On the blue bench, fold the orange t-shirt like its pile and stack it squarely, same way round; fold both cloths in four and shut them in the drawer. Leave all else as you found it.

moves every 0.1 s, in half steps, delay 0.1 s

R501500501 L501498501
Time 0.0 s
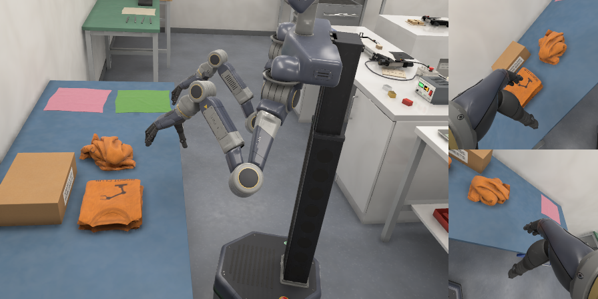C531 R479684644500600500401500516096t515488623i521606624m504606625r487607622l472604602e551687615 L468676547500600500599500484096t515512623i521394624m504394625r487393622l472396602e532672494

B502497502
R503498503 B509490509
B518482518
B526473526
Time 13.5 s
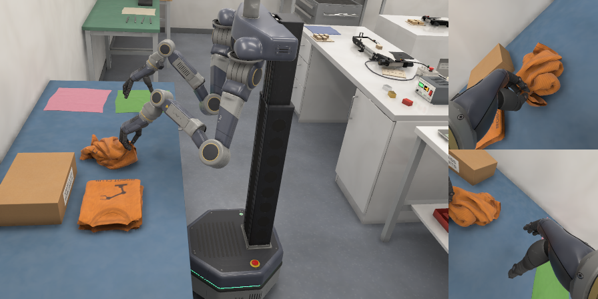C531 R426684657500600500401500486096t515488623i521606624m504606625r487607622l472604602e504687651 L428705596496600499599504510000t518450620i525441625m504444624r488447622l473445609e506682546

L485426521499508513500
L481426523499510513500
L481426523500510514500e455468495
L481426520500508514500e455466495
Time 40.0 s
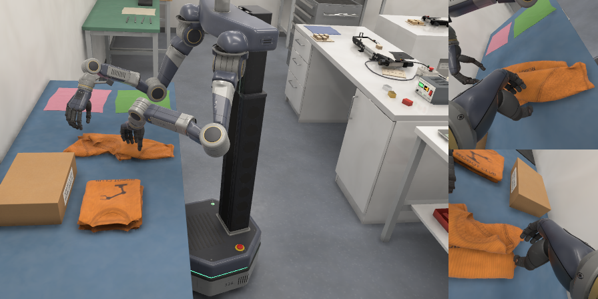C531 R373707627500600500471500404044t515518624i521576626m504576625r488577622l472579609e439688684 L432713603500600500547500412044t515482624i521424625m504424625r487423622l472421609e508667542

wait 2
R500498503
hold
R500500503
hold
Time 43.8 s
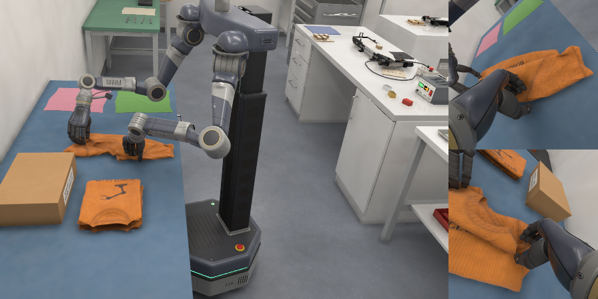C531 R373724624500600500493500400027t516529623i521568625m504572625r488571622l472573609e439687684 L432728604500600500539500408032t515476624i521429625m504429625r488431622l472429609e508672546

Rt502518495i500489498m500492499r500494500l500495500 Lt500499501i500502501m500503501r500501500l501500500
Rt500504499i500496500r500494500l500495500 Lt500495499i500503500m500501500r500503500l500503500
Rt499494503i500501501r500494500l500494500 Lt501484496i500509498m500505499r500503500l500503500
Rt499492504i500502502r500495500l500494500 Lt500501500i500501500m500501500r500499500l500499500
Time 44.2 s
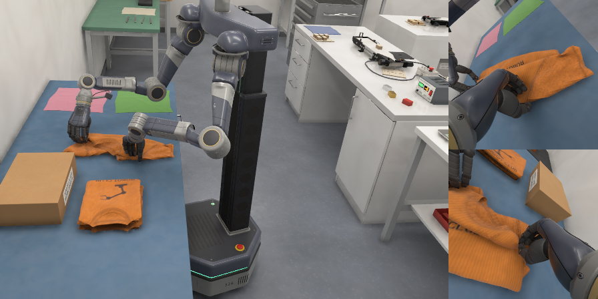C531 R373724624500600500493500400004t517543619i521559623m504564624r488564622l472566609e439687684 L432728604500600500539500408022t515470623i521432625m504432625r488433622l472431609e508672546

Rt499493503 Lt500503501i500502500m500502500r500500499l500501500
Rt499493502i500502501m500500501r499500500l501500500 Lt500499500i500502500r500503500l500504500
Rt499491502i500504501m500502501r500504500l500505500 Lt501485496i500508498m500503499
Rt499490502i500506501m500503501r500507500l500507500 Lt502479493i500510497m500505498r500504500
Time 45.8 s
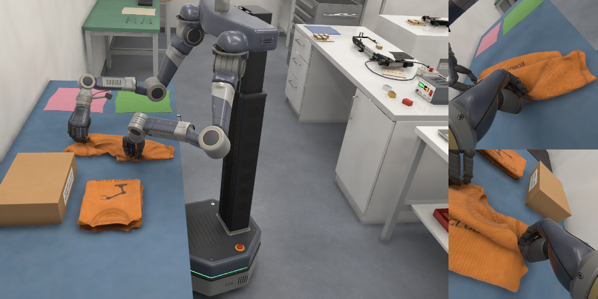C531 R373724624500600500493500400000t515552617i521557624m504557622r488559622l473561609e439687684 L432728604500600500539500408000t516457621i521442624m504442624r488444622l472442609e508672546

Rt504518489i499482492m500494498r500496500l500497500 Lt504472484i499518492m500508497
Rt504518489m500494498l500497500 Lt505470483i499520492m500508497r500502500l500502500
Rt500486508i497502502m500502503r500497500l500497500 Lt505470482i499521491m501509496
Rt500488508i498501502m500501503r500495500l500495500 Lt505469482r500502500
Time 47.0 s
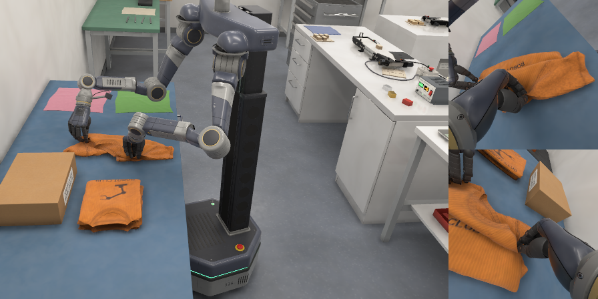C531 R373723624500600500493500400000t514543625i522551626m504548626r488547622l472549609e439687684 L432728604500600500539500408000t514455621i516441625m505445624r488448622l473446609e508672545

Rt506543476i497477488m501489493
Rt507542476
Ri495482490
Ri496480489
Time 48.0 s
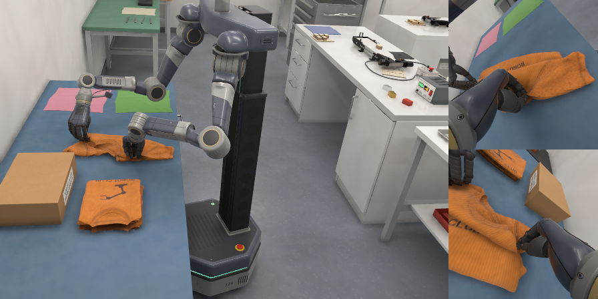C531 R373721624500600500494500400000t512551622i521548625m502550625r488548622l472550609e438687684 L432728604500600500539500408000t514455621i516441625m505445624r488448622l473446609e508672545

R500474497500492500500t503481502i500514501m501512501r500512500l500514500
R501476496500488500500t502488503i500506501m500503501r500504500l500505500
R501480496500488500500t502480503i500513501m500509500r500509500l500510500
R500486497500490500500t502481502i500515501m501514500r500511500l500513500
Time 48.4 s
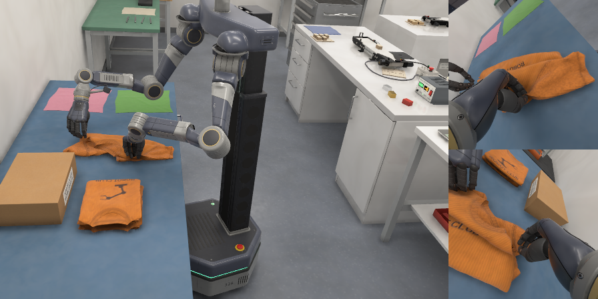C531 R373716623500600500502500400005t514538624i521557625m503557626r488558622l472560609e435684683 L432728604500600500539500408000t514455621i516441625m505445624r488448622l473446609e508672545

R499492499500494500500t501485500i500514500
Rr500509500
Rl501503500
hold
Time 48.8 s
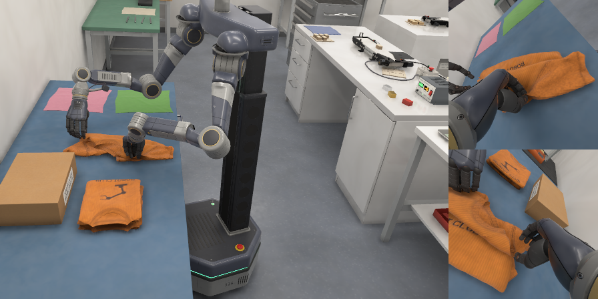C531 R373715622500600500505500400033t515523624i521571625m504571626r488570622l472573609e434683682 L432728604500600500539500408000t514455621i517441625m505445624r488448622l473446609e508672545

hold
hold
R501508499
R501518496
R503522494
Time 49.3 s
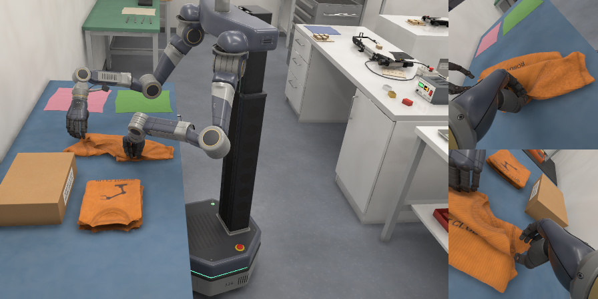C531 R373717622500600500505500400034t515523624i521571625m504571626r488571622l473574609e434684682 L432728604500600500539500408000t514455621i517441625m505445624r488448622l473446609e508672545

R501522496
R503522497500500503500
R503520497
hold
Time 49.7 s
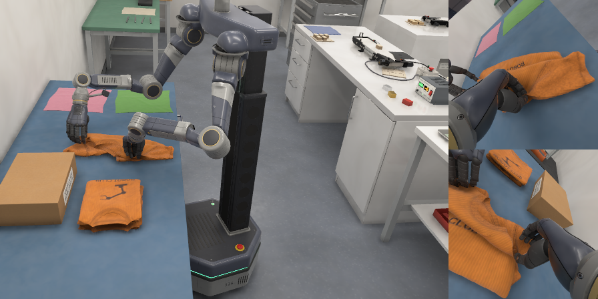C531 R373722621499600500505500400034t515523624i521571625m504571626r488571622l473574609e435684682 L432728604500600500539500408000t514455621i517441625m505445624r488448622l473446609e508672545

R501502499
hold
hold
hold
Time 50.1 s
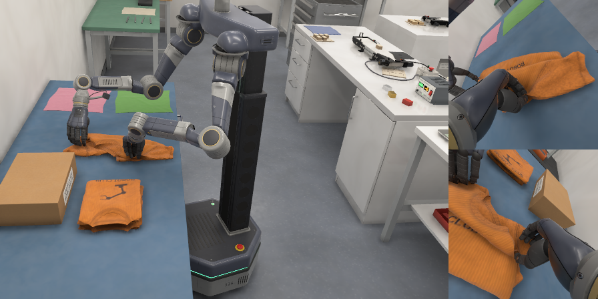C531 R373723620499600500505500400034t515523624i521571625m504571626r488571622l473574609e435684682 L432728604500600500539500408000t514455621i517441625m505445624r488448622l473446609e508672545

R500502503
R500508503
R501510501
R501510501
R501510501
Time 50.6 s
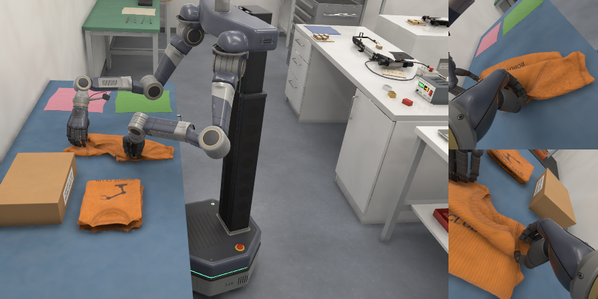C531 R373725621499600500505500400034t515523624i521571625m504571626r488571622l473574609e435685682 L432728604500600500539500408000t514455621i517441625m505445624r488448622l473446609e508672545

R501510501
R501510501
R501510501
R501510501
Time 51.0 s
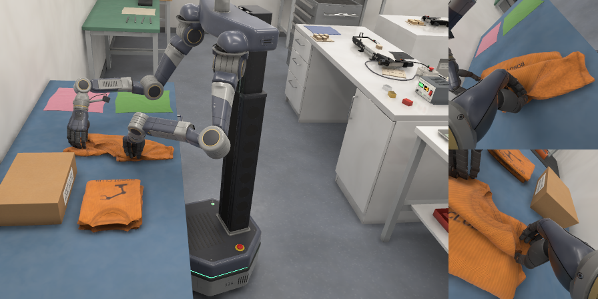C531 R373727621499600500505500400034t515523624i521571625m504571626r488571622l473574609e435685682 L432728604500600500539500408000t514455621i517441625m505445624r488448622l473446609e508672545

R503510500
R501498501t499500500 L501500501
hold
hold
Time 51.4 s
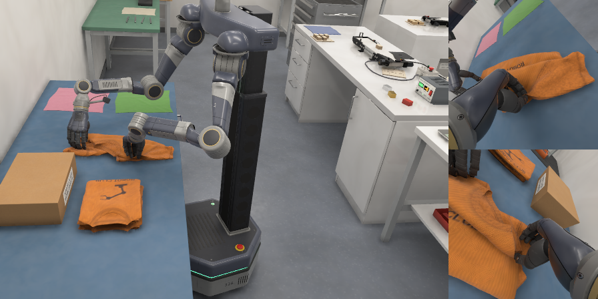C531 R373727620499600500505500400034t515522624i521571625m504571625r488571622l473574609e435685682 L432728604500600500539500408000t514455621i517441625m505445624r488448622l473446609e508672545

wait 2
Rm499500499
hold
R503502503
R503504503
Rt500500501m500499501
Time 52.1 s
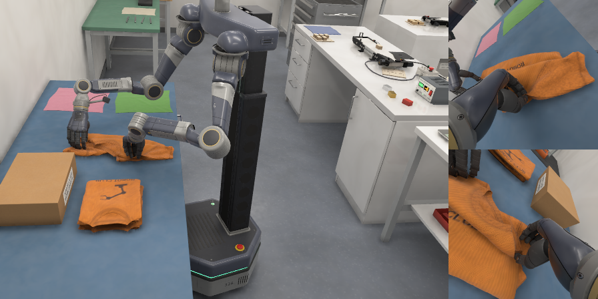C531 R373727621499600500505500400034t515523624i521571625m503571625r488571622l473574609e436685682 L432728604500600500539500408000t514455621i517441625m505445624r488448622l473446609e508672545

Rt500502501i500498500r500498500l500498500
R501504501t501509498i500496499m501499500r500495500l500495500
Rt502522494i499488498m501494499r500494500l500494500
Rt504534487i499482495m501490497r500495500l500494500
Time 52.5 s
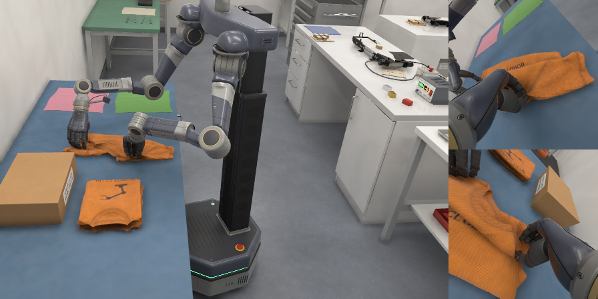C531 R373728621499600500505500400022t515531623i521566624m504569625r488567622l473569609e436685682 L432728604500600500539500408000t514455621i517441625m505445624r488448622l473446609e508672545

Rt504531486i499482494m500490497
R501502501t503521490i500486495m500491498r500496500l500496500
R501502501t502515493i500487496m500494499r500496500l500496500
R501502501t501512495i500489497m500495499r500496500
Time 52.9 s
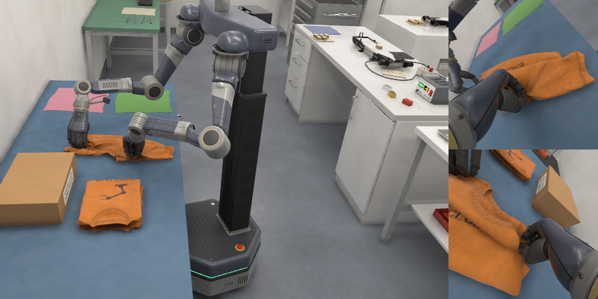C531 R373728621499600500505500400000t517546619i521560624m504562624r488562622l472564609e436685682 L432728604500600500539500408000t514455621i517441625m505445624r488448622l473446609e508672545

R501504501t500508497i499490497m500496499r500496500l500496500
Rt500502500i499493498m500498500
R501504501t499498502i499495500m500499501r500497500l500497500
R501506501t499496502i500497500m500500501
Rt499496502i500498500
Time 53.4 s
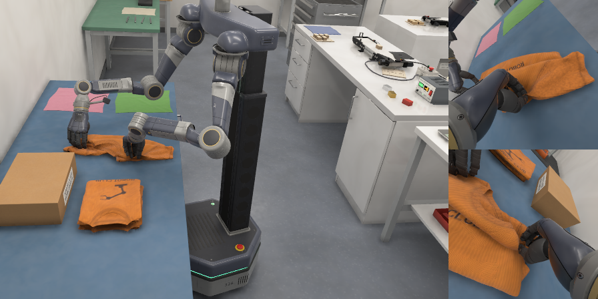C531 R373728620499600500505500400003t516542621i521559625m504560624r488557622l472559609e436685682 L432728604500600500539500408000t514455621i517441625m505445624r488448622l473446609e508672545

Rt499496502m500500501r500498500l500498500
R501506504t500498501
Rt500505499i500496499m500498500
R501506504t501513495i500492497m500496499
Rt503523489i499486495m500493498
Rt504530483i499482492m500491496r500499500
Rt504531482i499481491l500499500
Ri499480491m501491496r500499500
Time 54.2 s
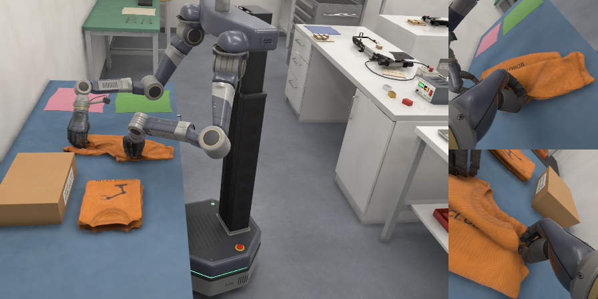C531 R373728620499600500505500400000t516543621i522558625m503558624r488555622l472557609e436685682 L432728604500600500539500408000t514455621i517441625m505445624r488448622l473446609e508672545

Rt504530483r500499500
Ri493482492m501490496r500498500l500499500
Rt504530483m500489496l500499500
Ri490484493l500498500
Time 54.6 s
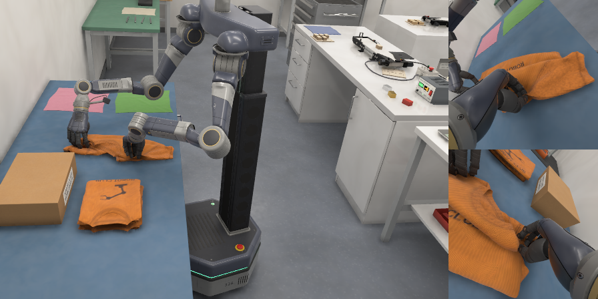C531 R373728620499600500505500400000t516544621i530555624m504559625r487554622l472556609e436685682 L432728604500600500539500408000t514455621i517441625m505445624r488448622l473446609e508672545

Rt504530482m501488495
Ri492481492r500499500
Ri497478490
Rt507528483
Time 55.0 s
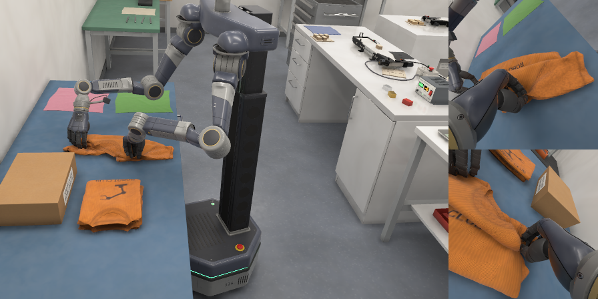C531 R373728620499600500505500400000t513546620i520558625m504559625r487553622l472554609e436685682 L432728604500600500539500408000t514455621i517441625m505445624r488448622l473446609e508672545

hold
R501504501 L500498500
R501494501 L501488501
R500480500 L503476503
R500460497501502499500 L501458504t506469482
R499440496 L503442506
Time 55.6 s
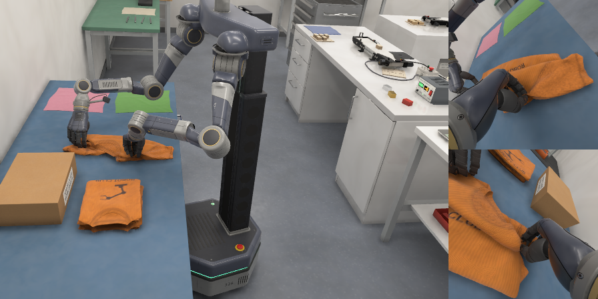C531 R373725620500600500504500400000t513546620i520558625m504559625r487552622l472554609e435684682 L432724604500600500539500408000t514455621i517441625m505445624r488448622l473446609e508670544

R500428494499504499500 L504432507i503524490m500509496
R500424494497506500500 L503428508503500500500r500501500e488474483
R497422492494506500500 L504426510506500503500l500501500e490474485
R497422492493504499500 L504424513506500503500i499525489m500509496e493480487
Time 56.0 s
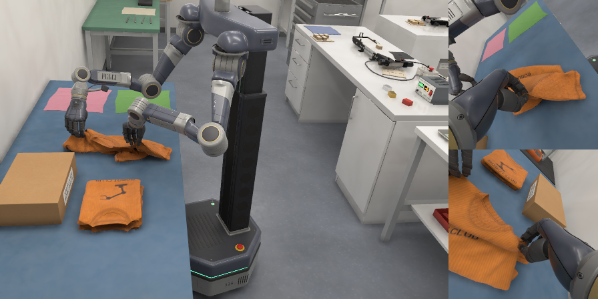C531 R372710618500600499501499400000t513546620i520558625m504559625r487552622l472554609e432682680 L433709606500600501539501408000t516454621i521441626m504445624r488448622l473446609e506665541

R496422490493504499500 L505424515509500503500t504470481r500501500e488480489
R496424490492506500500 L505426518509500503500m501509496l500501500
R496424490492506500500 L505426521509500503500t505470482
R494424489492506500500 L505424524509500503500m501509496
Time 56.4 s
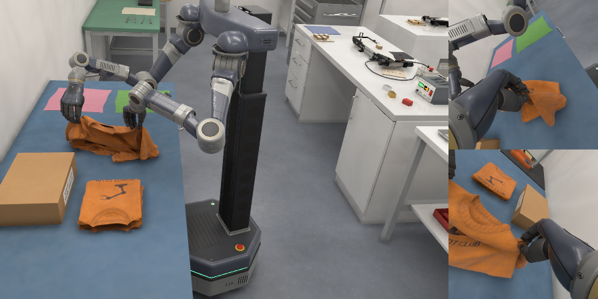C531 R371693616500600493497493400000t513546620i520558625m504559625r487552622l472554609e428677677 L433692609497600507539508408000t516453621i523443626m504445624r488449622l473447609e504661539

R496424487492506500500 L503424523507500504500
R497424489492504500500 L505424521506500503500e476470491
R497424492492504500500 L505424521507500501500m501510496e476466491
R497424492492506500500 L503424517509500503500i496524489e479470493
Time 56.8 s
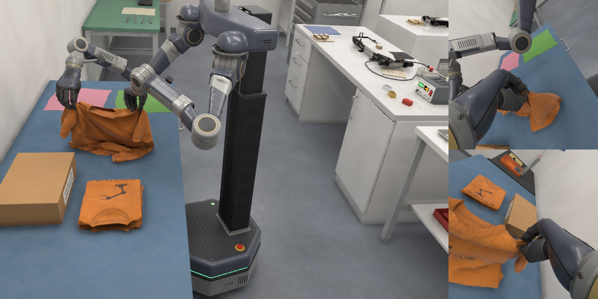C531 R370676613499599487493486401000t513546620i520558625m504559625r487552622l472554609e423671674 L434675614495599512538513409000t516452621i523442626m503445624r488449622l473447609e499654537

R497424492492506500500 L504426513509500503500r500501500e480474495
R497424494490506502500 L504424510509500503500e480472495
R500422497490504502500 L504424507510498504500t505470481l500501500e486472495
R501422499490504502500 L506424503510498504500e493476493
